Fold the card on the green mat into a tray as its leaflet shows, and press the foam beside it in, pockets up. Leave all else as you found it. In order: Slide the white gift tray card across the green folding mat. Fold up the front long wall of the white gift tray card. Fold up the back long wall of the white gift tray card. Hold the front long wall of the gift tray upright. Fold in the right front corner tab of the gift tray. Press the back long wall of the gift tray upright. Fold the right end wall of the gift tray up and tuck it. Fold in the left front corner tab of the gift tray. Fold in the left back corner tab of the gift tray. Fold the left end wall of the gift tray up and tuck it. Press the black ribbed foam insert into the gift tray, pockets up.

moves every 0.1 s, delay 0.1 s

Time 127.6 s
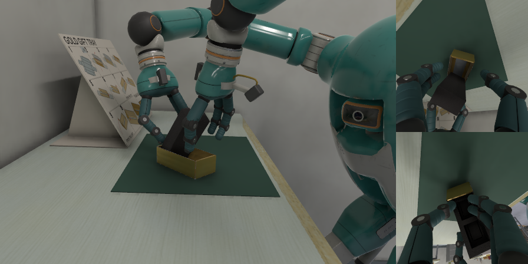C515 R486542412526593473587489547022t500480645i512519647m488518647e512480488 L504538391483596522445509417072t500544645i512457646m488451646e559458324

R492502509496500497500 L506494494497495498500e504498497
R495507505497500497500 L506495494498496498500e502502495
R498510501 L505495494498497498500e502502495
R500508499499500499500 L504496496498497499500
R501506499 L504498497499497499500
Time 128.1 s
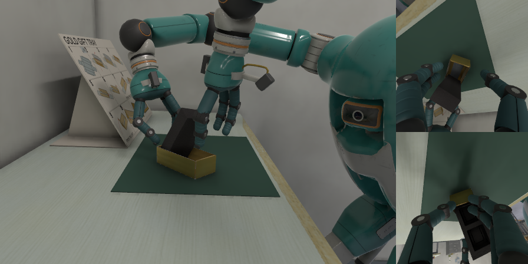C515 R483545415531590469587487548022t500480645i512519647m488518647e511484491 L508535387485598516452507413072t500544645i512457646m488451646e561456322

L502498499
L500499499
R501500500
hold
Lt500490500i500510500
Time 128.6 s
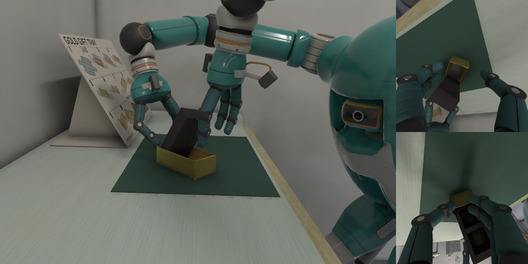C515 R484546415531590469587486548022t500480645i512519647m488518647e511485491 L508534387485598516454507412072t500544645i512457646m488451646e561456322

Lt500484501i500511501
Lt500485501i500511501
Lt500485500i500510501
Lt500486499i500511500
Li500511499
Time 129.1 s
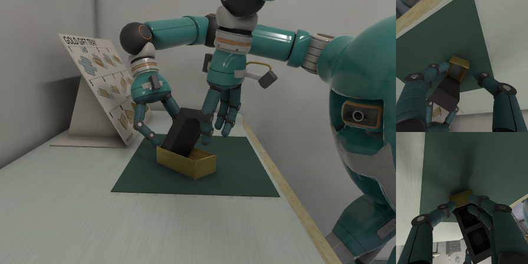C515 R484546415531590469587487548022t500480645i512519647m488518647e511485491 L508534387485598516454507412048t500526646i512470648m488451646e561456322

Li500512499
Lt500498500
hold
hold
hold
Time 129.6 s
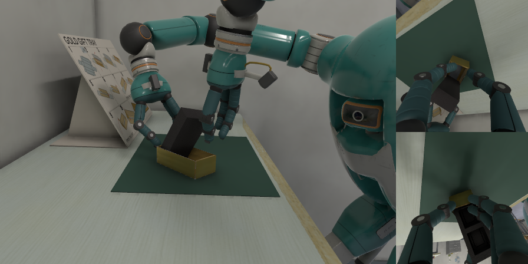C515 R484546415531590469587487548022t500480645i512519647m488518647e511485491 L508534387485598516454507412033t500518645i512483647m488451646e561456322

hold
hold
hold
hold
hold
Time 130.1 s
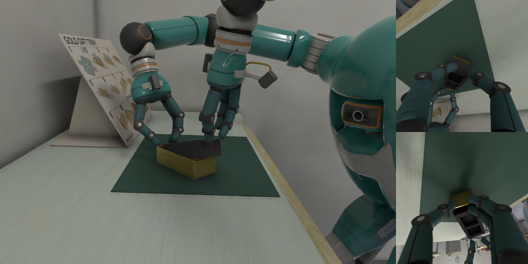C515 R484546415531590469587487548022t500480645i512519647m488518647e511485491 L508534387485598516454507412033t500518645i512484646m488451646e561456322

hold
hold
hold
hold
hold
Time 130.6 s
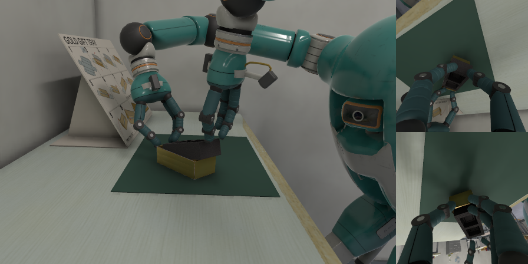C515 R484546415531590469587487548022t500480645i512519647m488518647e511485491 L508534387485598516454507412033t500518645i512484646m488451646e561456322

L501500500
R500500498500500501500 L503502497500500499500
R500501497 L504504495500499499500
R500501498499500501500 L502506498501499499500
R500500499 L498506503
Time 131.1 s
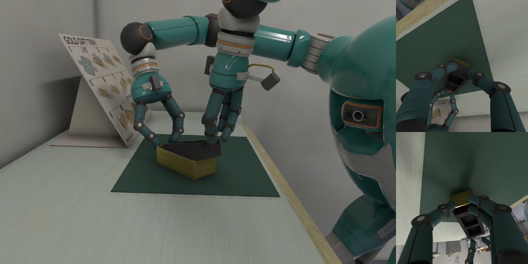C515 R484546414530590469587487548022t500480645i512519647m488518647e511484490 L509536386486598516455508411033t500518645i512484646m488451646e562456321

L495505506
L494504507
R500500500 L494503506
L495503505
L495503505
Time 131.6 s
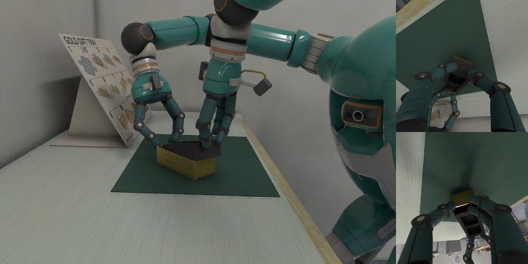C515 R484546414530590468587488548022t500480645i512519647m488518647e511485491 L507538388487598516455509411033t500518645i512484646m488451646e559458323

L496503506
L496503506
L495503505
Rm500501500 L495503505
L496503505
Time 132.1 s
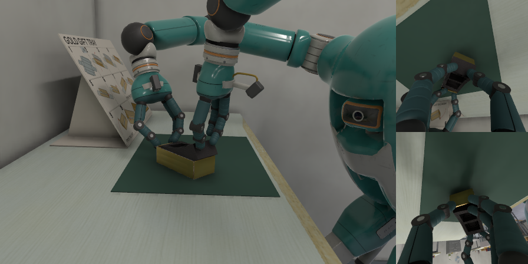C515 R484546414530590468587488548021t500480645i512519647m488518647e511485491 L504539391487598516455509411033t500518645i512484646m488451646e556459326

L497503504
L497502504
L497503503
L498505502
L500506500
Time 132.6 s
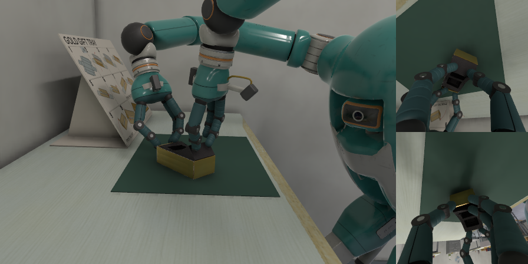C515 R484546414530590468587488548022t500480645i512519647m488519647e511485491 L502541393487598516455509411033t500518645i512484646m488451646e554460328

L500506500
L501506499
L501505499
L503503497
L504500495
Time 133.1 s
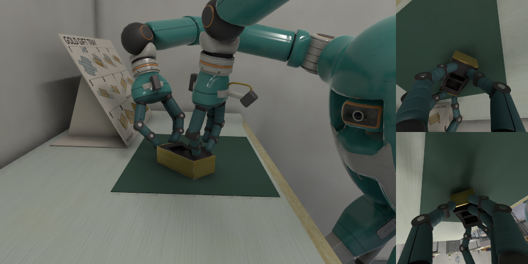C515 R484546414530590468587488548022t500480645i512519647m488519647e511485491 L503544393486598516454509411033t500517645i512484646m488451646e553461328

L504496495
L504492496
L502489498
L499487501
L495488505
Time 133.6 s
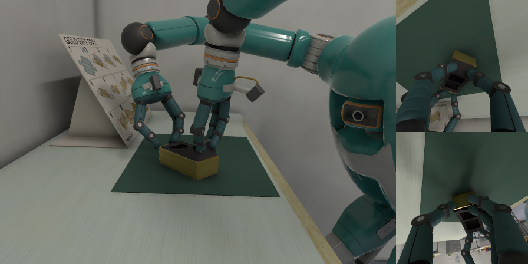C515 R484546414530590468587488548022t500480645i512519647m488519647e511485491 L505540391487598516455509411033t500517645i512484646m488451646e556459326

L494491507
L496496505
hold
hold
L500500500
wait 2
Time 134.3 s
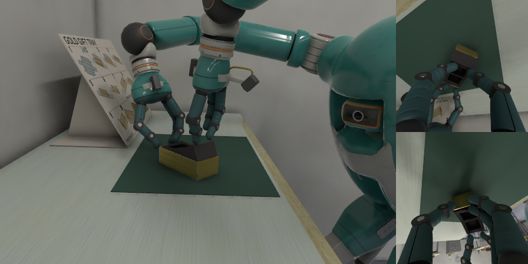C515 R484546414530590468587488548022t500480645i512519647m488519647e511485491 L503537393487598516455509411033t500517645i512484646m488451646e555458328

hold
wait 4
L501501499499503500500
L502503499499505501500
L502506499499504501500
L501508499
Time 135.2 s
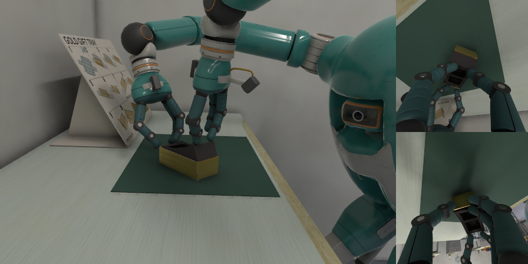C515 R484546414530590468587488548022t500480645i512519647m488519647e511485491 L503538393486598516450507413033t500517645i512484646m488451646e555459327

L501509500
L501509500
Rm500499500 L500509499
L500509499e499501501
L501509499e499501501
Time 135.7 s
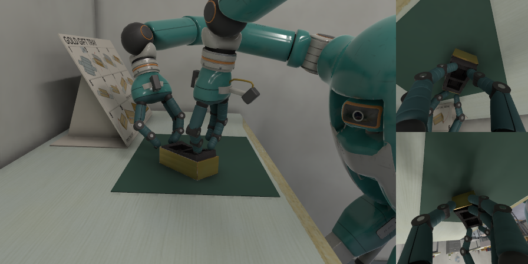C515 R484546414530590468587488548022t500480645i512519647m488519647e511485491 L503542393487598516450507414033t500517645i512484646m488451646e554460327

R500499500m500500501 L501508500e498503500
R499496501 L500507500e498502501
R498492502 L500506500
R497486503m500500499 L500503500
R497481505m500500499e501491500
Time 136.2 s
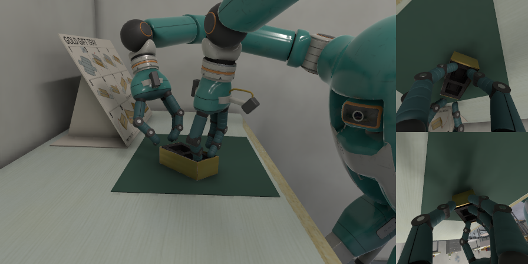C515 R483543414530590468587488548022t500480645i512519647m488519647e511484491 L504546392486598516450507414033t500517645i512484646m488451646e553461328

R497479511e504487506 L500499500
R499479518 L499496500
R501482524 L499492501
R502487525 L499489501
R502491521 L497489503
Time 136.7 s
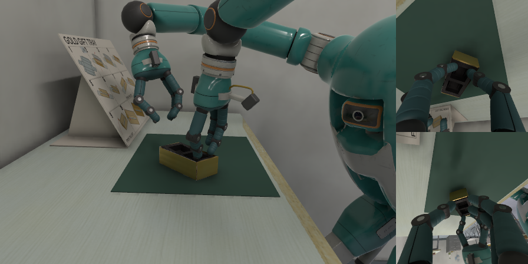C515 R482533423530590468587488548022t500480645i512519647m488519646e514479497 L504544393487598516450507414033t500517645i512484646m488451646e554461328

R502494516 L494491506
R501498509 L491494510
L489498513
L488502514
L489505513
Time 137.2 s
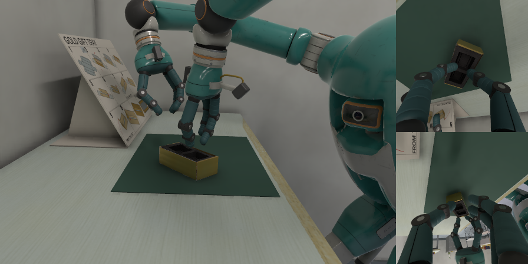C515 R483531429530590468587488548022t500480645i512519647m488519646e515478503 L499541397487598516450507414033t500517645i512484646m488451646e552460332

L492508509
L495510506
L498510503
L499507500
L500504499
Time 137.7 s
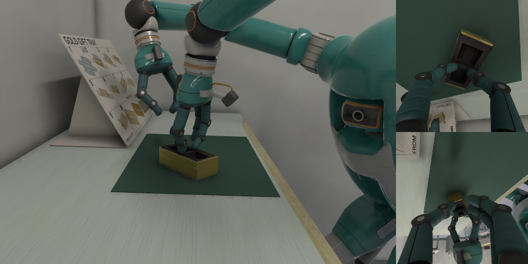C515 R483531429530590468587488548022t500480645i512519647m488519646e515478503 L496545401487598515450507414033t500517645i512484646m488451646e547463337

hold
L500497500
L500492500
L502485498
L503482496
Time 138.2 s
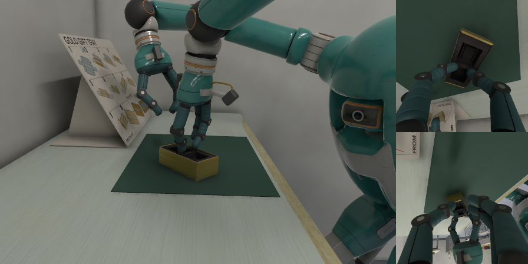C515 R483531429530590468587488548022t500480645i512519647m488519646e515478503 L496543401486598516450507414033t500517645i512484646m488451646e548463336

L503488497
hold
hold
hold
R501492503t500491500i500508500m500509500 L501492498t500516500i500483500m500516500
R502484506t500483500i500517500m500517500e504489503 L504484495t500525500i500476500m500508500
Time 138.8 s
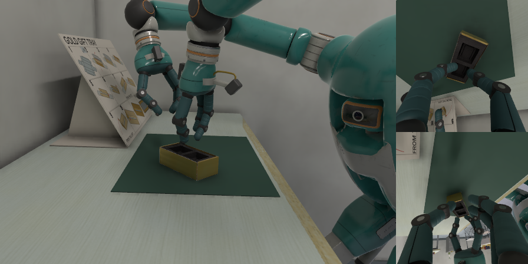C515 R483531429530590468587488548022t500480645i512519647m488519646e515478503 L497539400486598516450507414033t500517645i512484646m488451646e550461335

R504479512t500476500i500524500m500525500 L509480489t500530500i500470500m500498500
R507479519t500475500i500526500m500526500 L513479484t500523500i500476500m500490500
R509480525 L516480480
R510481529 L519482478m500495500
R509484528 L519485477
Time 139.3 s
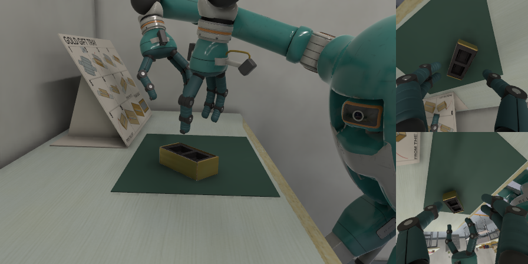C515 R485521437530590468587488548078t500452646i512547647m488547647e519473510 L502529393486598516450507414081t500550646i512452647m488451647e557456327

R509488525 L517487479e517503476
R507491522 L514491482
R506493519 L512494484
R505495515 L509494488e509506486
R504496510 L507496492e505508489
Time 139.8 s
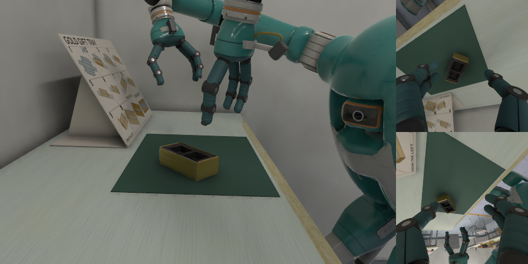C515 R489514451529590468587489548085t500448646i512551647m488551647e525471520 L512523382486598516450507414085t500552646i512449647m488449647e567456316

R501498505 L504499496
Re501496499 L501500498
hold
hold
hold
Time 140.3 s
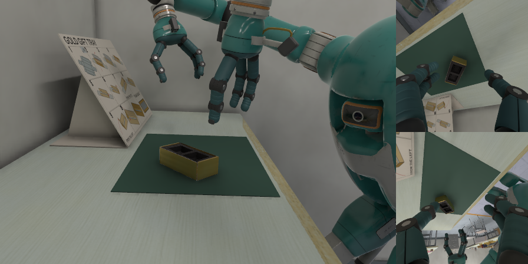C515 R490513454530590468587488548085t500448646i512551647m488551647e527470522 L514522380487598516450507414085t500552646i512449647m488449647e568458313

R500500500
hold
hold
hold
hold
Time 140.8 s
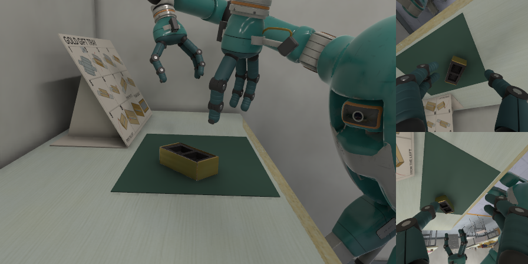C515 R490513454530590468587488548085t500448646i512551647m488551647e527470522 L514522380487598516450507414085t500552646i512449647m488449647e568458313

hold
hold
hold
hold
hold
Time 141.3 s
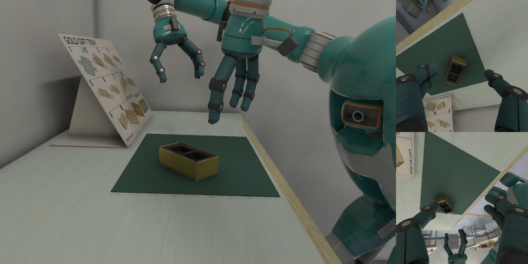C515 R490513454530590468587488548085t500448646i512551647m488551647e527470522 L514522380487598516450507414085t500552646i512449647m488449647e568458313

done
